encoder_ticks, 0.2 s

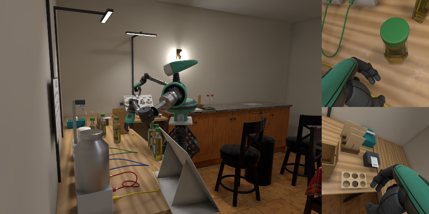R joints 110 89 -84 113 -97 79 -152, 445 -390 350, 0 1 -100, 100 -4 0, 31, tips 15 24 124, 24 70 125, 6 70 125, -10 40 66, -21 39 60. L joints 55 49 -63 124 57 -104 145, 396 134 120, 4 -48 -88, -20 -86 46, 31, tips 15 -24 125, 23 -70 126, 6 -70 125, -10 -41 66, -22 -39 60. Torso joints 333. Base. Camera -48 1788 547, 11 -98 -15, -99 -11 1
3299,3055,1098,3337,949,2945,313,31,15,24,124,24,70,125,6,70,125,-10,40,66,-21,39,60,2674,2610,1335,3454,2697,865,3701,31,15,-24,125,23,-70,126,6,-70,125,-10,-41,66,-22,-39,60,333,0,0,2048

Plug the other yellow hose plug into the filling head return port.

3299,3056,1098,3337,950,2945,313,31,15,24,124,24,70,125,6,70,126,-10,40,66,-21,39,60,2694,2537,1295,3443,2652,857,3651,31,15,-24,125,24,-70,126,6,-70,126,-10,-41,65,-21,-39,60,333,0,0,2048
